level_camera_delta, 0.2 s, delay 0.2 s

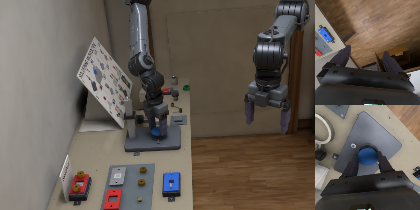R -93 974 1517, 0 100 0, 68 0 -74, 56. L 241 714 1094, 0 100 0, 80 0 -60, 94. Base. Camera 1027, -5 49 87, 100 10 0

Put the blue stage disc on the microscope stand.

R501510499500501501490 L500500500 B500500500
